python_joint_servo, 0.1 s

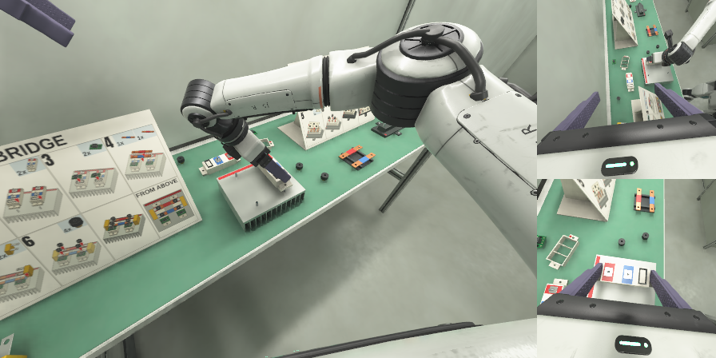R joints 103 -2 -111 71 -95 100 135, 539 -84 106, 23 -52 -82, -92 -40 0, 109. L joints 107 32 -49 40 -88 110 -45, 600 267 411, 26 -56 -79, -91 -42 0, 128. Torso joints 384. Base. Camera 149 -12 472, 67 -10 -73, -15 -99 0
right.servo_j([1.794, -0.034, -1.930, 1.239, -1.656, 1.745, 2.364])
right.gripper.move(0.109)
left.servo_j([1.873, 0.564, -0.848, 0.698, -1.530, 1.919, -0.794])
left.gripper.move(0.128)
torso.move(0.384)
base.move(0.000, 0.000, 0.000)

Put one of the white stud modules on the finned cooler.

right.servo_j([1.785, -0.038, -1.933, 1.227, -1.659, 1.742, 2.368])
right.gripper.move(0.098)
left.servo_j([1.872, 0.565, -0.847, 0.701, -1.530, 1.919, -0.792])
